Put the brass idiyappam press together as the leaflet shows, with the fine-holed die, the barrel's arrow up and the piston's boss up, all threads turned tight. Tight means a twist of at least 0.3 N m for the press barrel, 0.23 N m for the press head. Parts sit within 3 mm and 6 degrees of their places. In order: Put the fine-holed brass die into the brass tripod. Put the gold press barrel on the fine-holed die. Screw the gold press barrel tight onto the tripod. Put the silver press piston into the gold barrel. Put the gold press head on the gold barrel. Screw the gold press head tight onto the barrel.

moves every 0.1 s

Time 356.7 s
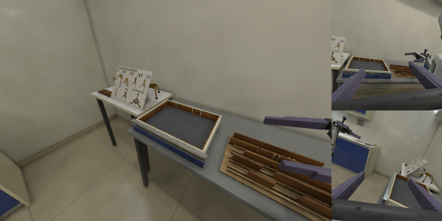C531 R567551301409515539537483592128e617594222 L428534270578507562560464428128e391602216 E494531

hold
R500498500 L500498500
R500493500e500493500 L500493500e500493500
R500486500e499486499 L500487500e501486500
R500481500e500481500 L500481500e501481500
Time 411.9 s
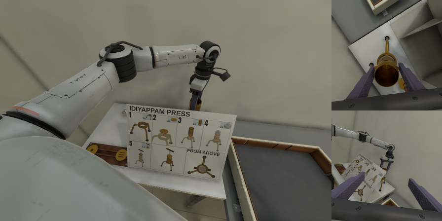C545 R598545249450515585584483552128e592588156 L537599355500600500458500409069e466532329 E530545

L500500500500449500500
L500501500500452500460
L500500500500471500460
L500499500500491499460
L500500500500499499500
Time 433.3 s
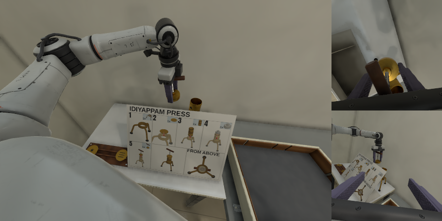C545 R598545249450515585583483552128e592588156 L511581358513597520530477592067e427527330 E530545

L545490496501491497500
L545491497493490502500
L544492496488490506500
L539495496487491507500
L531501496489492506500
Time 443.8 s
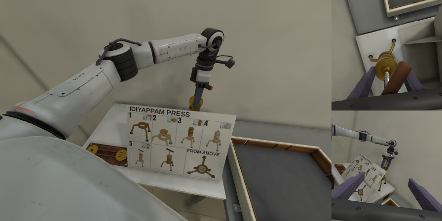C545 R597545249450515585584483552128e592588156 L537589355500600499467500405067e467530329 E530545

L498500501501554501500
L498500501501554500500
L498500501501554500500
L499500501501553500500
L499500501501553500500
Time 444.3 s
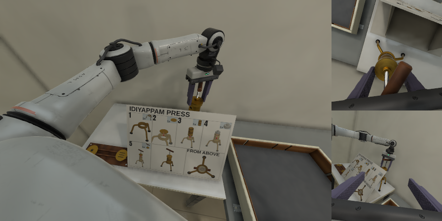C545 R597545249450515585584483552128e592588156 L537590355500600500403500477067e467530329 E530545

L498500501500554500500
L498500501500554500500
L499500501500554500500
L499500501500554500500
L499500501500550500540
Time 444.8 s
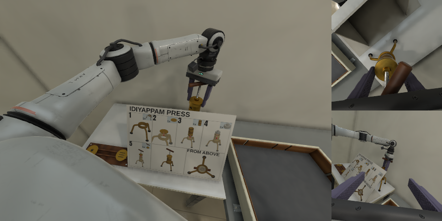C545 R598545249450515585584483552128e592588156 L537590355500600500428500570067e468530329 E530545

L499500501500531500540
L499499501500511500540
L499499501500502500540
L500500500500500500538
hold
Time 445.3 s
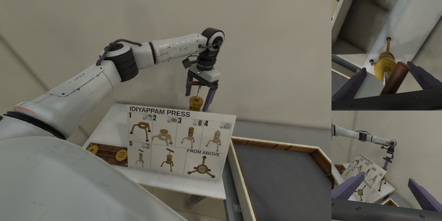C545 R598545249450515585584483552128e592588156 L537589356500600500450500587128e468530329 E530545

hold
hold
L500500499500496500500
L500500499500477500500
L500500500500456500500
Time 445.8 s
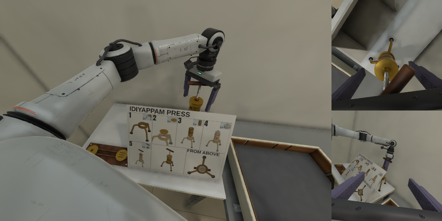C545 R598545249450515585584483552128e592588156 L537590355500600500431500572128e467530329 E530545

L500500500500447499500
L500500500500446499500
L500500500500445500500
L500500500500445500500
L500500500500445500500
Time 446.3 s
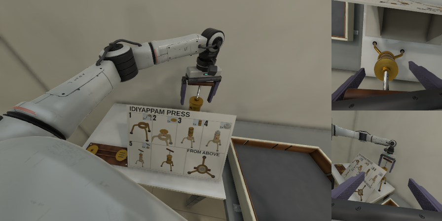C545 R598545249450515585584483552128e592588156 L537590356500600500403500478128e467531329 E530545

L500500500500445500500
L500500500500445500500
L500500500500445499500
L500500500500446499500
L500500500500446500500
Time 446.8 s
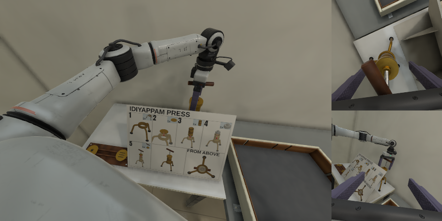C545 R598545249450515585583483552128e592588156 L537590356500600500470500405128e467531329 E530545

L500500500500445500500
L500500500500445500500e501496500
L500500500500445500500
L500500500500445500500
L500500500500445499500
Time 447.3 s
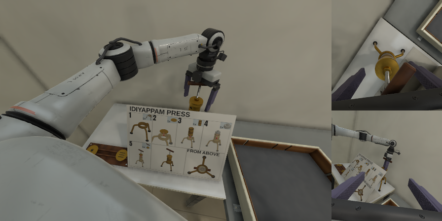C545 R598545249450515585583483552128e592588156 L537590355500600500559500419128e467530329 E530545

L500499500500446500500
L500499500500446500500
L501500500500445500500
L500500500500445500500
L500500500500445500500
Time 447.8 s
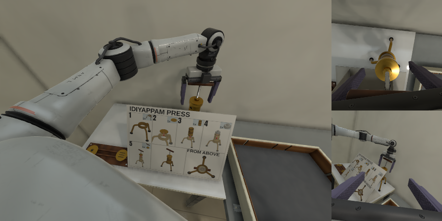C545 R598545249450515585584483552128e592588156 L537590355500600500600500510128e467529329 E530545

L500500500500445500500
L500500500500445500500
L500500500500446500500
L500500500500446500460
L499500500500445500460
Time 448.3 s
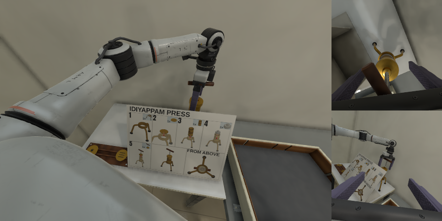C545 R598545249450515585584483552128e592588156 L537590356500600500532500595128e467529329 E530545

L499500500500449500460
L500500500500468500500
hold
L500500500500499500460
L500500500500500500460
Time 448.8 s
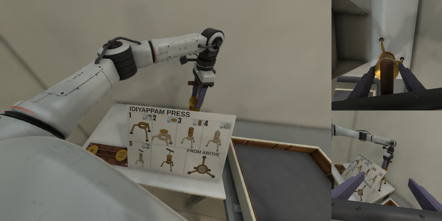C545 R598545249450515585584483552128e592588156 L537590355500600500494500600068e467529329 E530545

L500500500500500500460
L500500501500500500490
L500500501500500500490
L500500501500500500490
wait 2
L500500501500523500500
L500500501500546500500
L500500500500555500500
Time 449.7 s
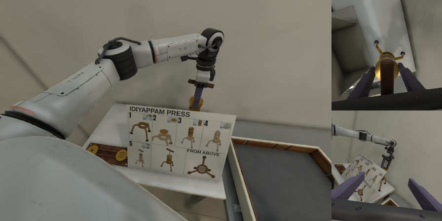C545 R598545249450515585584483552128e592588156 L537590356500600500528500596067e467529329 E530545

L500500500500555500500
L500500500500555501500
L500500500500555501500
L499500499500555500500
L499500499500555500500
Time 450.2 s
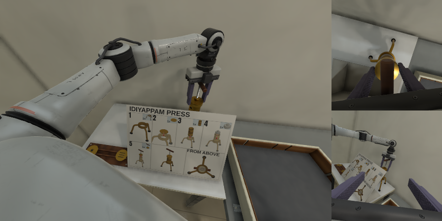C545 R597545249450515585584483552128e592588156 L537590356500600500597500525067e467530329 E530545

L499500499500555500500
L499500499500555500500
L498500499500555501500
L498500500500555501500
L498500500500554500500
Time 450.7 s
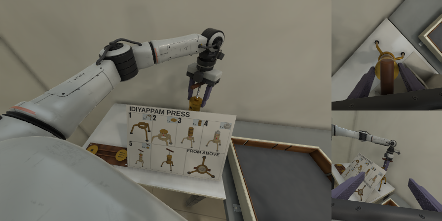C545 R597545249450515585584483552128e592588156 L537590355500600500563500422067e467530329 E530545

L498500500500554500500
L497500500500555501500
L497500500500555501500
L497500500500555501500
L497500501501555500500
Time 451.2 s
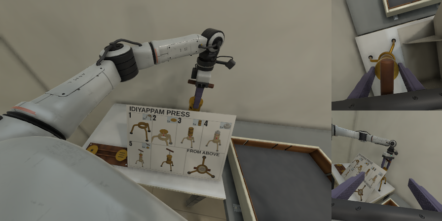C545 R597545249450515585584483552128e592588156 L537590355500600500464500407067e467530329 E530545

L497500501501554500500
L497500501501554500500
L498500501501555501500
L498500501501555500500
L498500501501555500500
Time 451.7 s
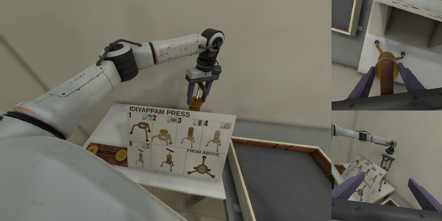C545 R597545249450515585584483552128e592588156 L537590355500600500401500483067e467531329 E530545

L499500501500555500500
L499500501500555500500
L499500501500554500500
L499500501500554500500
L500500501500551500540
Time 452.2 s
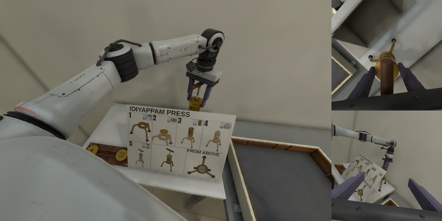C545 R598545249450515585584483552128e592588156 L537590356500600500435500576067e467531329 E530545

L500500500500532500540
L500500500500511500540
L500500500500502500540
L500500500500500500540
L500500500500499500529
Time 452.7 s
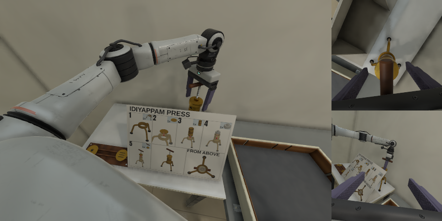C545 R598545249450515585584483552128e592588156 L537590356500600500450500587110e467531329 E530545

hold
hold
L500500500500497500500
L500500500500477500500
L500500500500456500500
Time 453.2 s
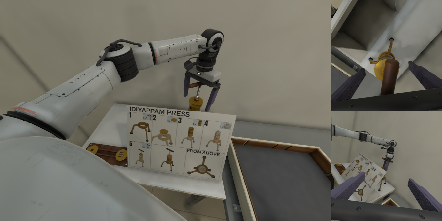C545 R598545249450515585584483552128e592588156 L537590356500600500438500578128e467531329 E530545

L501500499500447500500
L501500499500446500500
L500500500500445500500
L499500500500445499500
L500500500500445499500
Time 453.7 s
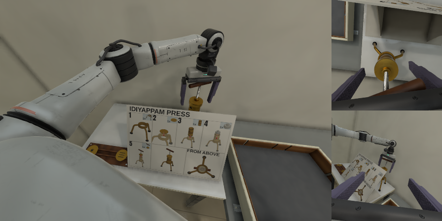C545 R598545249450515585584483552128e592588156 L537590356500600500403500477128e467531329 E530545

L500500500500445500500
L500500500500445500500
L500500500500445500500
L500499500500446500500
L500500500500446500500
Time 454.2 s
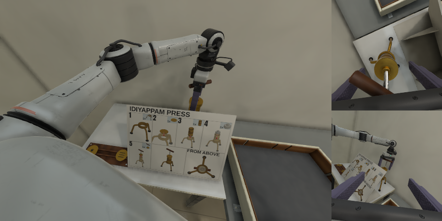C545 R598545249450515585584483552128e592588156 L537590356500600500470500405128e467531329 E530545

L500500500500445500500
L500500500500445500500e500496500
L500500500500445500500
L500500500500445500500
L500501500500445500500
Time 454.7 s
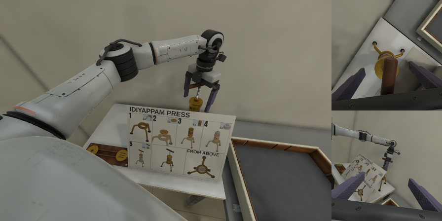C545 R598546249450515585584483552128e591588156 L537591355500600500567500426128e467530329 E530545

L500500500501446500500
L500500500501446500500
L500500500500445500500
L500500500500445500500
L500500500500445500500
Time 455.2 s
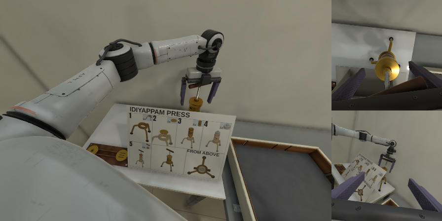C545 R598545249450515585584483552128e591588156 L537591355500600500598500520128e467530329 E530545

L500500500500445500500
L500500500500445500500
L500500500500446500500
L500500500500446500460
L500500500500445500460
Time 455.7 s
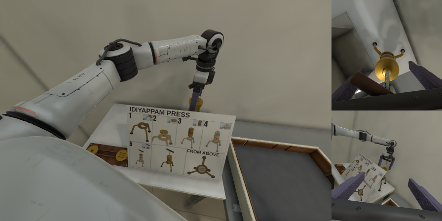C545 R598545249450515585584483552128e592588156 L537591356500600500532500595128e467530329 E530545

L500500500500449500460
L500500500500468500460
L500500500500489500460
L500500500500499500460
L500500500500500500460
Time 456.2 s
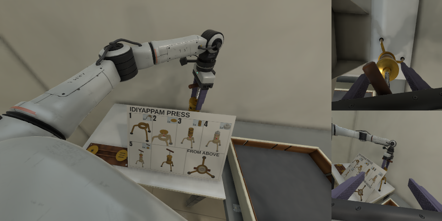C545 R598545249450515585584483552128e592588156 L537591356500600500494500600082e467530329 E530545

L500500500500500500460
L500500499500500500490
L500500499500501500490
L500500499500501500490
hold
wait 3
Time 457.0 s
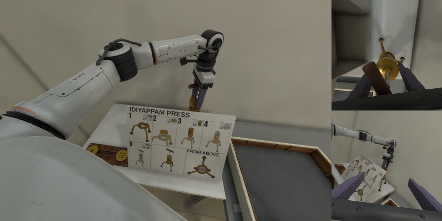C545 R598545249450515585584483552128e592588156 L537591356500600500494500600067e467530329 E530545

L500500499500522500500
L500500499500544500500
L500500499500552500500
L500500499500553500500
L500500499500553500500
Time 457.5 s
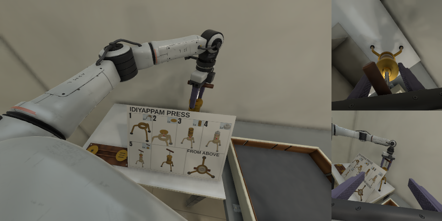C545 R598545249450515585584483552128e591588156 L537591356500600500568500573067e467530329 E530545

L500500499500553500500
L500500499500553500500
L499500499500553500500
L499500499500553500500
L499500499500553500500
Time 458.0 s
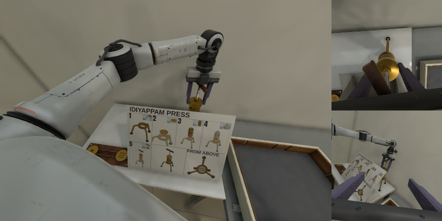C545 R597546249450515585584483552128e591588156 L537591356500600500599500483067e467531329 E530545

L499500499500553500500
L499500499500549500500
L499500499500531500500
hold
L499499499500502501500
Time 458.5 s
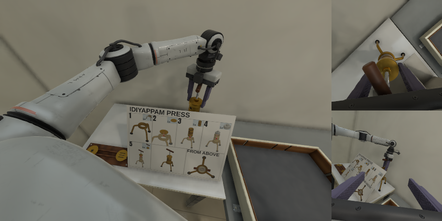C545 R598545249450515585584483552128e591588156 L537591356500600500574500433067e467531329 E530545

hold
hold
L498500499500504500500
L498502499500519501500
L498505499500534501500
L498508499500541501500
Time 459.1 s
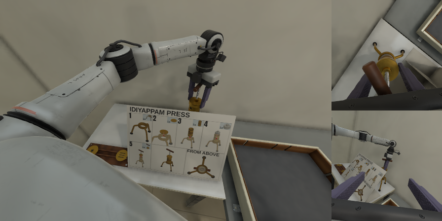C545 R598545249450515585583483552128e592588156 L537591356501600500554500416067e467531329 E530545

L498509499500541501500
L498509499500537501500
L498509499500533501500
L498509499499529501500
L498508499499525501500
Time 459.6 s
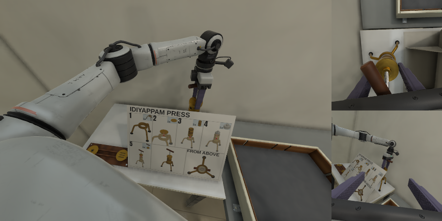C545 R598546249450514585584483552128e592588156 L537591356501600500492501400068e467531329 E530545

L499508499500522501500
L499507499500519501500
L499507499500515501500
L499507500499513501500
L499506499
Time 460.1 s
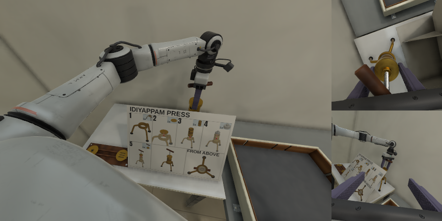C545 R598545249450515585584483552128e592588156 L537592356501600500466500406068e467532329 E530545

hold
hold
L500500500500501500500
L499500500500501501540
L499500499500501501540
L499500499500501500540
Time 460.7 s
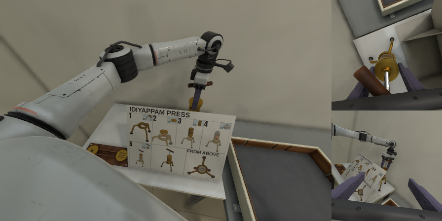C545 R598545249450515585584483552128e592588156 L537592356500600500464500407067e467531329 E530545

L500500500500501500540
L500500501500501500535
hold
hold
hold
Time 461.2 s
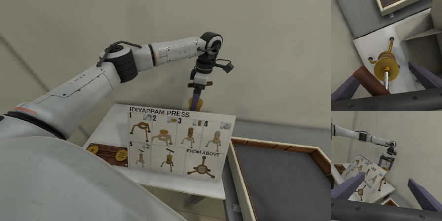C545 R598545249450515585583483552128e592588156 L537592356500600500463500407128e467532329 E530545

L500498500
L500490500500498500500
L500479500500497500500
L501464499500495500500
L500451499500494500500
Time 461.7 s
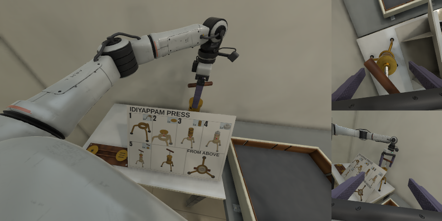C545 R598545249450515585584483552128e592588156 L537583355500600500467500405128e468527328 E530545

L500444500500493500500
L499445500500493500500
L496449496501492500500e504471491
L491456491502491499500e489470494
L483469484504491496500e466475502
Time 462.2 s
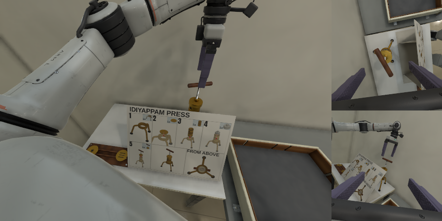C545 R597546249450514585584483552128e591588156 L534553353502600503483503401128e469511324 E530545

L476481477505491495500e451484506
L469490472506490494500e444491506
L466494468506490493500
L464495465506489491500
L462495463506489490500
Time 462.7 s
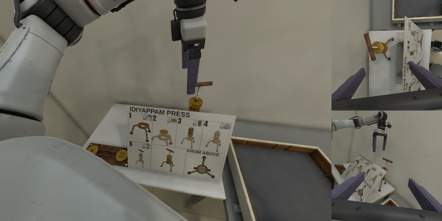C545 R598545249449514585583483552128e592588156 L517548336514597517504517402128e439506326 E530545

L461495462506489491500
L463495464505489491500
L468496469504491492500
L478498479502494495500
L488499488500496497500e486499494
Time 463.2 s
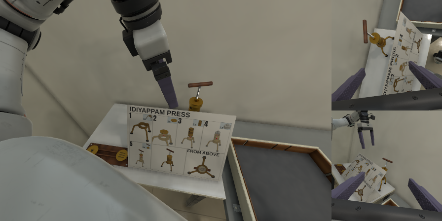C545 R598545249449514585583483552128e592588156 L501545321524593529522524406128e417507321 E530545

L496500495e493498496
L499500499
hold
hold
hold
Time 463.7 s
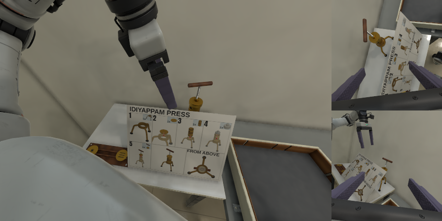C545 R598545249450515585583483552128e592588156 L500545320525593529524523406128e415507320 E530545

hold
hold
hold
hold
hold
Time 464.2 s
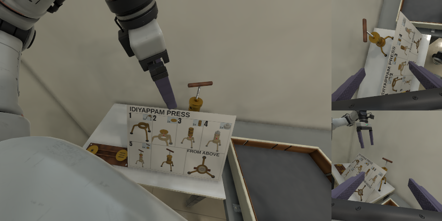C545 R598545249450515585583483552128e592588156 L500545320525593529524523406128e415507320 E530545

done
